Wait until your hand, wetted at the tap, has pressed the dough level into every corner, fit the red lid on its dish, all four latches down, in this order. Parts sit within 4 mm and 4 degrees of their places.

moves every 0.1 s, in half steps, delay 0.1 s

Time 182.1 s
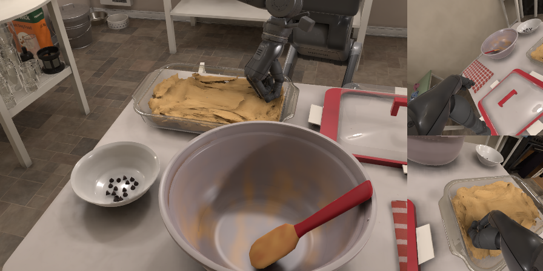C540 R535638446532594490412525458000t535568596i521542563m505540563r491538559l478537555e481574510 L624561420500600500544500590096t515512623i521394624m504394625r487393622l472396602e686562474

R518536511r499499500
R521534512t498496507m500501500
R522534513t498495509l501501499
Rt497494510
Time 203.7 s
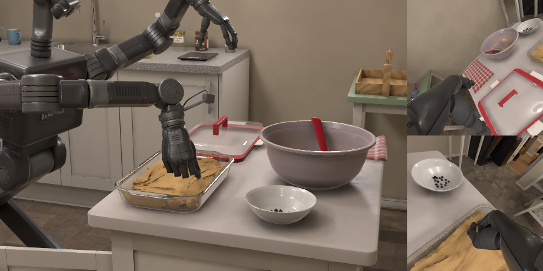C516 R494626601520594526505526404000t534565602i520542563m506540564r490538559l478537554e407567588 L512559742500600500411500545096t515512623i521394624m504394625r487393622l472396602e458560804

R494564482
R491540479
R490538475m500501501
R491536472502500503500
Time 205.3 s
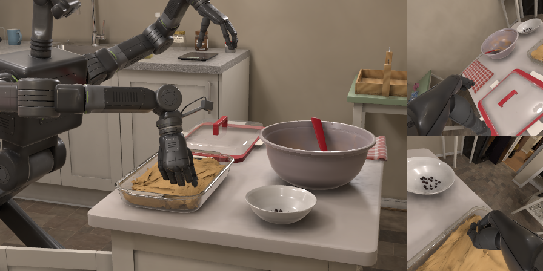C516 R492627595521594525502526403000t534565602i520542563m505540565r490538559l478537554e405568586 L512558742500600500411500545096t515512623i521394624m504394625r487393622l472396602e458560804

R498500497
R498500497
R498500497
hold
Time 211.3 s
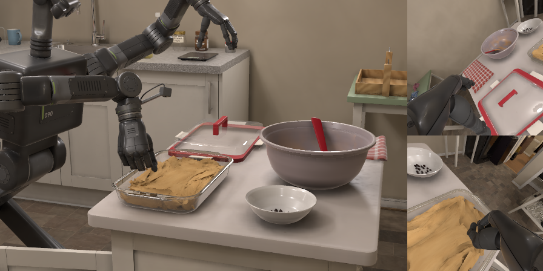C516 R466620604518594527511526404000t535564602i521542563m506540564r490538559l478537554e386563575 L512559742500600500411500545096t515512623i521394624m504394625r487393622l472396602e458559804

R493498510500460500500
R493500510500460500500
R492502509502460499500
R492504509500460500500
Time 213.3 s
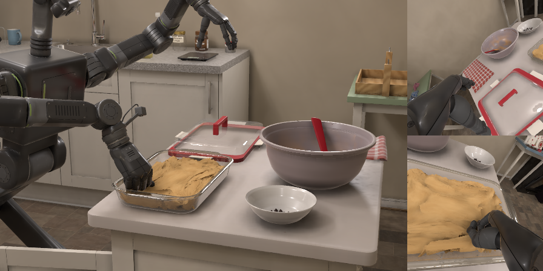C516 R460635608500595530571522433000t537567599i521542563m505540563r490538558l478537554e374572569 L511559743500600500411500545096t515512623i521394624m504394625r487393622l472396602e458559804

R490444490t493497506
R497460500t499500500
Rt501501498
Rt502501498
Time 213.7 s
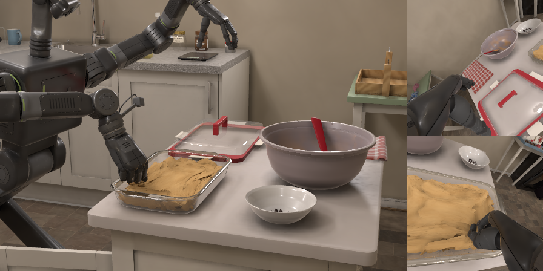C516 R458628605497594533568526431000t532563606i520542563m506540564r490538559l478537554e372569569 L512558741500600500411500546096t515512623i521394624m504394625r487393622l472396602e458559804

R498498501t502501498
R499496498t501501498
R497470487500496500500
R498442471500492500500
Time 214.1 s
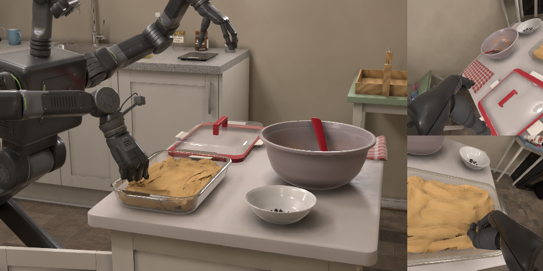C516 R458628606497594533568526431000t535564603i520542563m506540564r490538559l478537554e372569569 L512558742500600500411500545096t515512623i521394624m504394625r487393622l472396602e458559804

R497436444500486500500t500501499
R496456420500480500500
R497474401500476500500
R497482398500474500500e474502495
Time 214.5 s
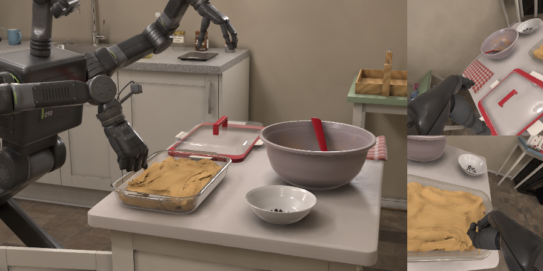C516 R458618596494594532574526437000t535564602i520542563m506540564r490538559l478537554e367567568 L512558742500600500411500545096t515512623i521394624m504394625r487393622l472396602e458559805

R497484398500472500500
R497484404499474498500
R497488434499482498500
hold
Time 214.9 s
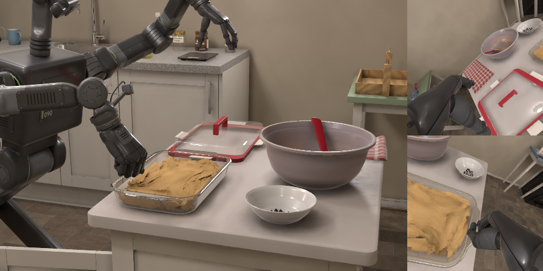C516 R457615577489594531583526451000t535565602i520542563m506540564r490538559l478537554e363568568 L512558742500600500411500545096t515512623i521394624m504394625r487393622l472396602e458559805

R499498496500498500500
hold
R498498501
R501498517500508500500
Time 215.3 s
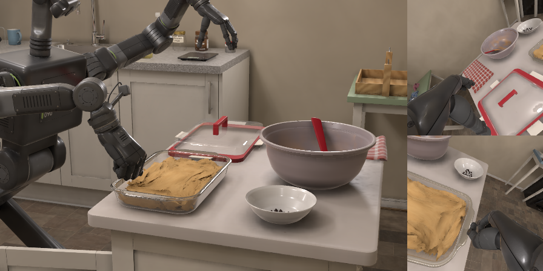C516 R457614573488594531585526455000t535565602i520542563m506540564r490538559l478537554e363569567 L512559742500600500411500545096t515512623i521394624m504394625r487393622l472396602e458559805

R508500550500522500500
R515502582500534500500
R519502597500540500500
R516502596500540500500
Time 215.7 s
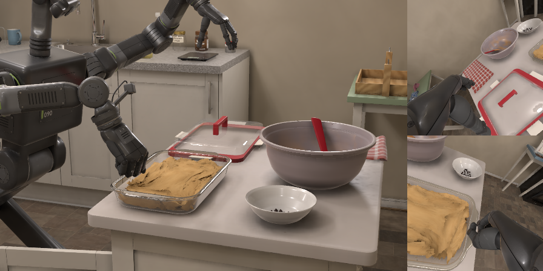C516 R459614581491594532579526445000t535565602i520542563m506540564r490538559l478537554e365567568 L512558742500600500411500545096t515512623i521394624m504394625r487393622l472396602e458559805

R516504596500540500500e551474517
R516504593500542500500
R518502595500542500500
R518506595500542500500
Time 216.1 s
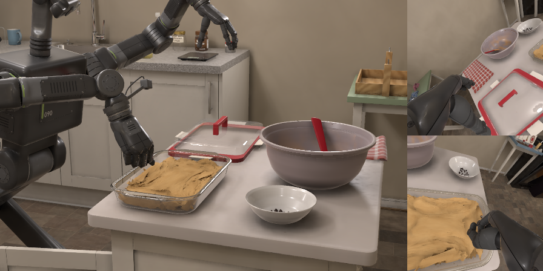C516 R463615599500594533561526425000t535565602i520542563m506540564r490538559l478537554e374563571 L512559742500600500411500545096t515512623i521394624m504394625r487393622l472396602e458559805

R516514596500540500500
R515538585500536500500
R511570560500526500500
R506594534500516500500e546534517
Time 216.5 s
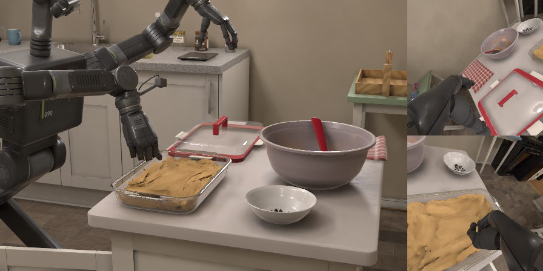C516 R467619617509594532540526412000t535565602i520542563m506540564r490538559l478537554e389561577 L512559742500600500411500545096t515512623i521394624m504394625r487393622l472396602e458559805

R502598519e534540512
R501578514e523532507
R502548516
R501540517
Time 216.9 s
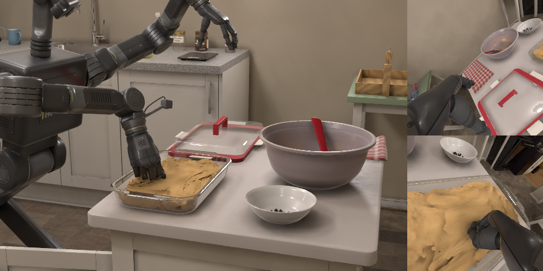C516 R469634623512595530534525409000t535567598i521542563m506540564r490538559l478537554e396566580 L511558742500600500411500545096t515512623i521394624m504394625r487393622l472396602e458559804

R503536520t499498505
R504536522
R504534522
R503534520t499496507
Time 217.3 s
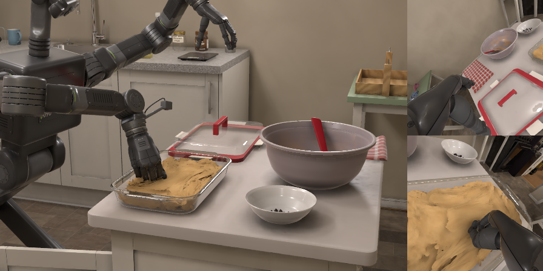C516 R470635625514595528533522408000t534568596i521542563m506541564r490538559l478537554e399567582 L511558742500600500411500545096t515512623i521394624m504394625r487393622l472396602e458559804

Rt499496508
R499512516508496507500t499495509
R498468514t500494510
R498430517506492505500t500493511m499499499
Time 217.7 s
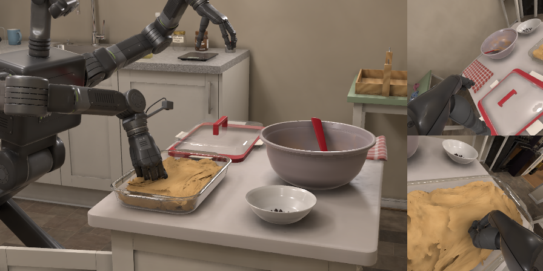C516 R470635626514595528533523408000t534569597i521542563m506541564r490538559l478537554e400567582 L511558742500600500411500545096t515512623i521394624m504394625r487393622l472396602e458559804

R497408522504482502500t500492510
R491438522501476502500t500499500
R490504520501474502500t500501498m501500500
R495564516501480502500t500504495
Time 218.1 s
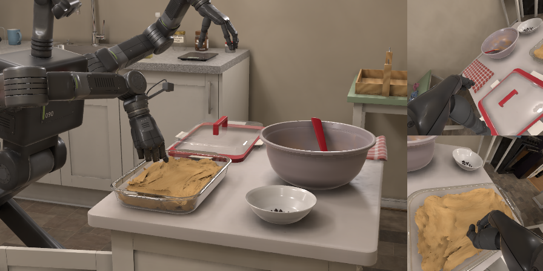C516 R470622630509595531541525412000t534561607i520542563m505540564r490538559l478537554e398561583 L512559742500600500411500545096t515512623i521394624m504394625r487393622l472396602e458559805

R500592513501488502500t500502497
R502582516t500502497
R503552518
R502540519501500502500t500501501e520514513
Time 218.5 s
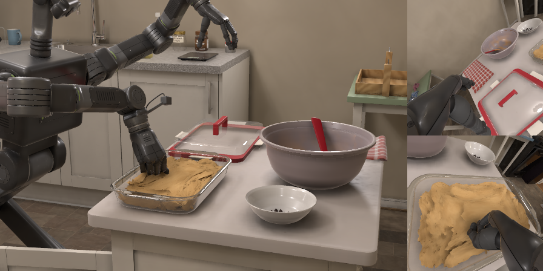C516 R470634633506595532549525417000t534565601i520542563m506539563r490538559l478537554e400567583 L512558742500600500411500545096t515512623i521394624m504394625r487393622l472396602e458559804

R503536520t500500502m499501501
R503534520m499501502
R504534522
R503534520t501499504m500501502r500499499
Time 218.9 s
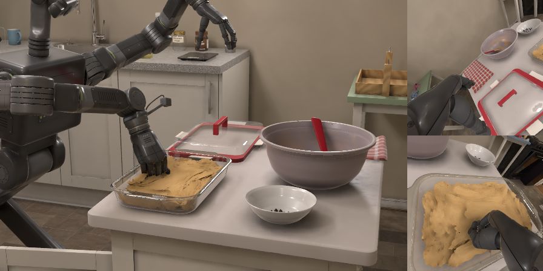C516 R471635635508595530549523416000t534567598i521542563m505540563r490538559l478537554e403567585 L511558742500600500411500545096t515512623i521394624m504394625r487393622l472396602e458559804

Rm500502502
R501512517t501498505
R499466516t501497506
R498430517506494505500t501497507
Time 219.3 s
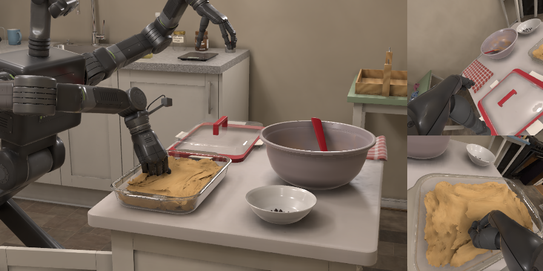C516 R471635636507595530548523415000t534568598i521542563m505540564r490538559l478537554e404567585 L511558742500600500411500545096t515512623i521394624m504394625r487393622l472396602e458559804

R495410514504484502500t501498504
R487426510503474500500t500500499m500499499
R483456511502468499500t500501498r500501500
R485484509500464500500
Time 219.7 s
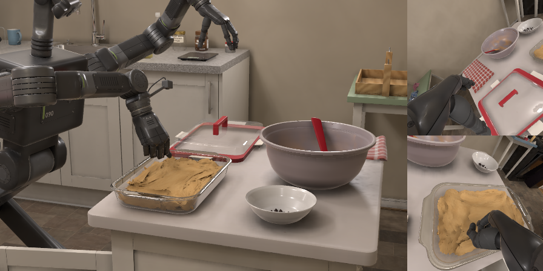C516 R471622639503595533556526421000t535564604i521542563m505541565r490537558l478537554e401561585 L512559742500600500411500545096t515512623i521394624m504394625r487393622l472396602e458559805

R487502510500462500500t499501499
R487524510500466500500
R490558507502476499500
R493582508501486502500t500501499e512540499
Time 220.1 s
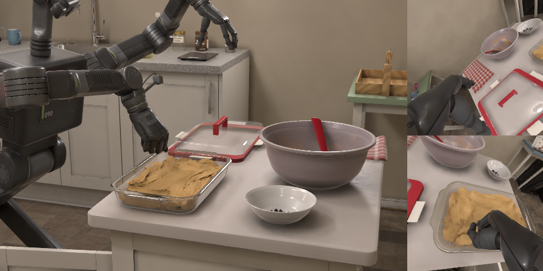C516 R468622641495595532573525436000t535565603i521542563m505541564r490538558l478537554e398562583 L512558742500600500411500545096t515512623i521394624m504394625r487393622l472396602e458559804

R497584510e519540505
R503568513500498500500e519530508
R502544516
R502540519r500500501
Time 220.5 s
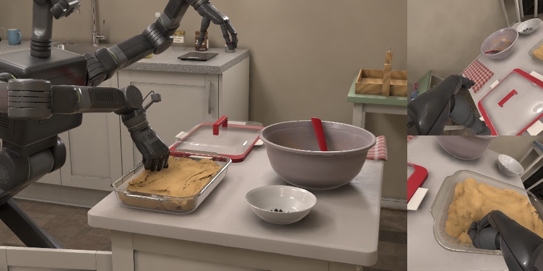C516 R468634643494595532577525441000t535566600i521542563m505540564r490538558l478537554e401568583 L511558742500600500411500545096t515512623i521394624m504394625r487393622l472396602e458559804

R501538522
R503538523
R501536524r499500502
R500536523t500498504
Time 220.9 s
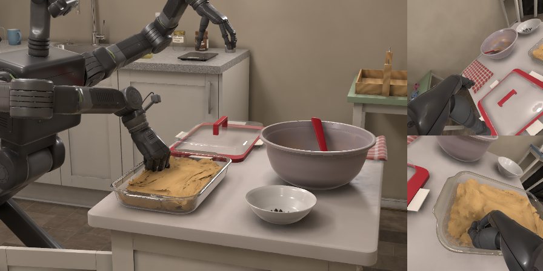C516 R469635644496595530577522440000t534567598i521542563m506540564r491537558l478537554e403569584 L511558742500600500411500545096t515512623i521394624m504394625r487393622l472396602e458559804

Rt500498505
R496514518
R498470517t500497506r500501502
R497446515t500496507r500501501
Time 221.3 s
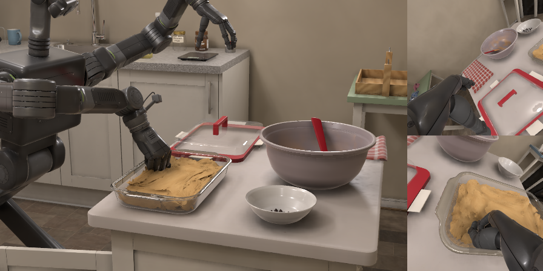C516 R469635645496595530576522440000t534567598i521542563m506540564r490537559l478537554e404569585 L511558742500600500411500545096t515512623i521394624m504394625r487393622l472396602e458559804

R499448511t500496506
Rt500501500r500500499
Rt500501498
hold
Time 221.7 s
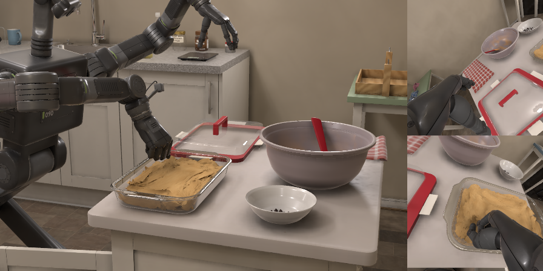C516 R469628648493595532577526441000t534563605i520542563m505540564r490538560l478537554e404565586 L512559742500600500411500545096t515512623i521394624m504394625r487393622l472396602e458559805

Rt500501498
hold
Rt500501499
hold
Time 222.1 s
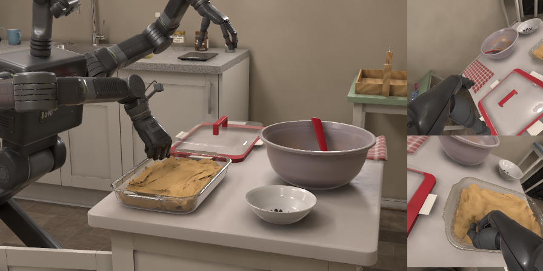C516 R469628647492594532577526441000t535564603i520542563m505540564r490538559l478537554e403565586 L512558742500600500411500545096t515512623i521394624m504394625r487393622l472396602e458559804

hold
R525474473500508500500
R551452448500516500500
R575450427502526499500
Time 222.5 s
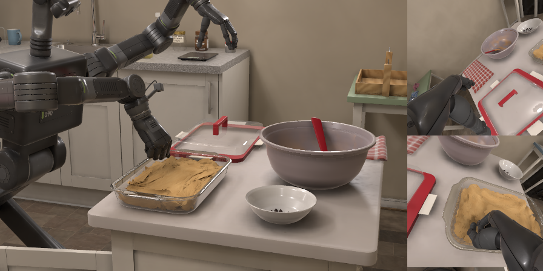C516 R470627646493594532576526440000t535565603i520542563m505540564r490538559l478537554e403564586 L512558742500600500411500545096t515512623i521394624m504394625r487393622l472396602e458559804

R580474423500532500500
R586492418500538500500
R583506424500536500500
R570536436499532498500
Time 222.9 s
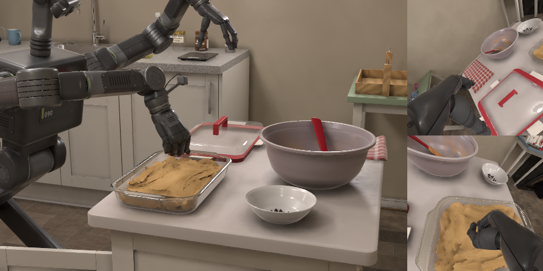C516 R486620632499594533562527426000t535565603i520542563m505540564r490538559l478537554e406563588 L512559742500600500411500545096t515512623i521394624m504394625r487393622l472396602e458559804

R550566454499524498500e529532521
R527586479499514498500
R514586499
R505562514
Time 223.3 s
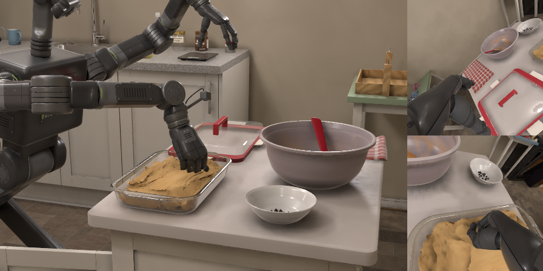C516 R497630622504594533549527417000t535565603i520542563m505540564r490538559l478537554e411569592 L512559742500600500411500545096t515512623i521394624m504394625r487393622l472396602e458559804

R501544517
R503542520
R504540522
R506538524
